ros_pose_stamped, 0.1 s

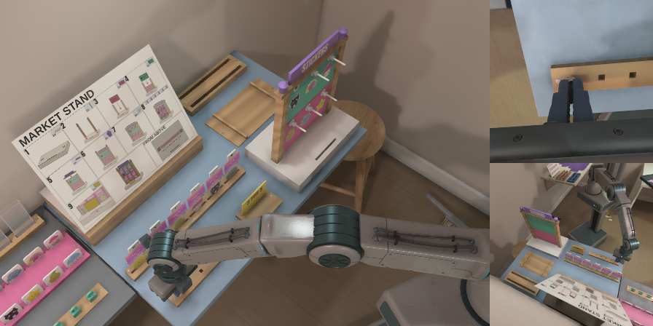R 403 616 40, 0 0 -100, 44 -90 0, 4. Base. Camera -56 643 1218, 52 -23 -83, -40 -92 1
pose: {position: {x: 0.4033, y: 0.6157, z: 0.0399}, orientation: {x: 0.974, y: 0.228, z: 0.001, w: 0.001}}
gripper: {position: 0.0037}
base: {forward: 0.0000, left: 0.0000, turn_left: 0.000}

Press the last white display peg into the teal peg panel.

pose: {position: {x: 0.4092, y: 0.6023, z: 0.0716}, orientation: {x: 0.973, y: 0.232, z: 0.013, w: -0.001}}
gripper: {position: 0.0000}
